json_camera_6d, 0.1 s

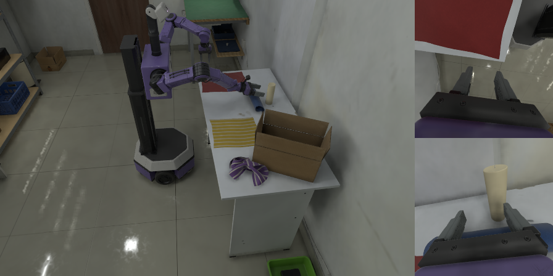R 360 -320 1845, 95 12 28, 14 67 -73, 85. L -17 -601 2123, 1 73 68, -100 6 -6, 50. Base. Camera 1102, -1 -73 -68
{"right": {"position": [0.360, -0.320, 1.845], "rotation": [0.276, -0.732, -0.623, 0.136, 0.671, -0.728], "gripper": 0.085}, "left": {"position": [-0.017, -0.601, 2.123], "rotation": [0.084, 0.676, -0.732, -0.996, 0.063, -0.056], "gripper": 0.050}, "base": [0.000, 0.000, 0.000]}

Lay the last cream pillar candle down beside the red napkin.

{"right": {"position": [0.358, -0.328, 1.814], "rotation": [0.454, -0.689, -0.565, 0.110, 0.673, -0.732], "gripper": 0.085}, "left": {"position": [-0.017, -0.601, 2.124], "rotation": [0.084, 0.676, -0.732, -0.996, 0.063, -0.055], "gripper": 0.050}, "base": [0.000, 0.000, 0.000]}
